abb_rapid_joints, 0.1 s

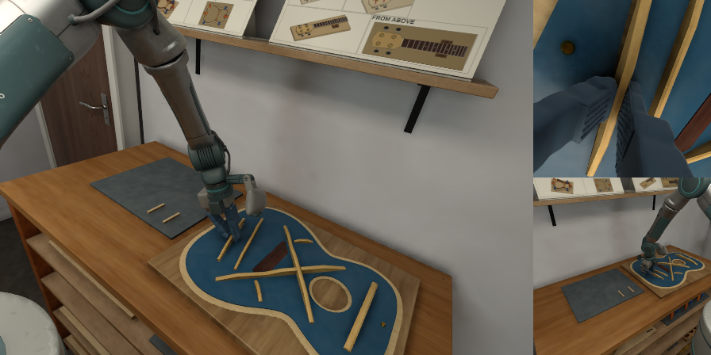R joints -1 41 109 -44 29 -153, 583 -69 38, 14 -33 -93, 20 -91 35, 7. Torso joints 273. Base. Camera 88 -383 548, 79 39 -47, 51 -85 14
MoveAbsJ [-1.5,41.1,109.3,-44.1,28.8,-152.7], vmax, fine, tool0;
g_MoveTo 7.1;
Set_torso [272.5];
Set_base [0.0,0.0,0.0];

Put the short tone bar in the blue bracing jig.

MoveAbsJ [-1.7,41.1,109.9,-46.1,28.7,-150.6], vmax, fine, tool0;
g_MoveTo 7.7;
Set_base [0.0,-0.2,0.0];
